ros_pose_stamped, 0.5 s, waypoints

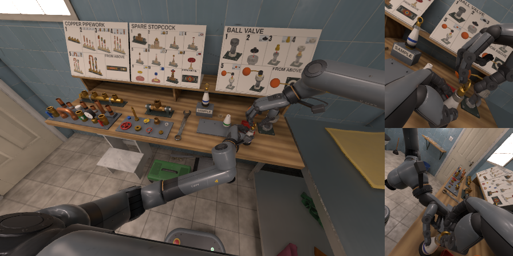R 539 -201 145, -1 6 -100, 11 99 6, 18, tips 17 29 124, 25 64 124, 6 64 124, -13 40 67. L 543 -193 71, 36 -85 -39, -92 -39 0, 21, tips 17 -27 123, 25 -63 125, 6 -66 124, -14 -43 57. Camera 128 10 515, 68 9 -73, 13 -99 0
right_pose: {position: {x: 0.5392, y: -0.2006, z: 0.1450}, orientation: {x: -0.056, y: -0.998, z: -0.032, w: 0.005}}
right_gripper: {position: 0.0184}
right_thumb: {thumb_x: 0.0166, thumb_y: 0.0292, thumb_z: 0.1235}
right_index: {index_x: 0.0251, index_y: 0.0641, index_z: 0.1243}
right_middle: {middle_x: 0.0056, middle_y: 0.0642, middle_z: 0.1244}
right_ring: {ring_x: -0.0131, ring_y: 0.0401, ring_z: 0.0667}
left_pose: {position: {x: 0.5433, y: -0.1933, z: 0.0709}, orientation: {x: 0.694, y: -0.459, z: 0.463, w: 0.305}}
left_gripper: {position: 0.0209}
left_thumb: {thumb_x: 0.0169, thumb_y: -0.0273, thumb_z: 0.1231}
left_index: {index_x: 0.0250, index_y: -0.0633, index_z: 0.1246}
left_middle: {middle_x: 0.0056, middle_y: -0.0659, middle_z: 0.1240}
left_ring: {ring_x: -0.0136, ring_y: -0.0430, ring_z: 0.0567}

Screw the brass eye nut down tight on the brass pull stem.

right_pose: {position: {x: 0.5399, y: -0.2002, z: 0.1345}, orientation: {x: 0.080, y: -0.996, z: -0.033, w: 0.013}}
right_gripper: {position: 0.0179}
right_thumb: {thumb_x: 0.0168, thumb_y: 0.0299, thumb_z: 0.1235}
right_index: {index_x: 0.0254, index_y: 0.0635, index_z: 0.1242}
right_middle: {middle_x: 0.0056, middle_y: 0.0636, middle_z: 0.1245}
right_ring: {ring_x: -0.0131, ring_y: 0.0400, ring_z: 0.0667}
left_pose: {position: {x: 0.5443, y: -0.1931, z: 0.0670}, orientation: {x: 0.696, y: -0.459, z: 0.460, w: 0.306}}
left_gripper: {position: 0.0063}
left_thumb: {thumb_x: 0.0193, thumb_y: -0.0542, thumb_z: 0.1133}
left_index: {index_x: 0.0240, index_y: -0.0469, index_z: 0.1188}
left_middle: {middle_x: 0.0056, middle_y: -0.0523, middle_z: 0.1182}
left_ring: {ring_x: -0.0135, ring_y: -0.0431, ring_z: 0.0567}
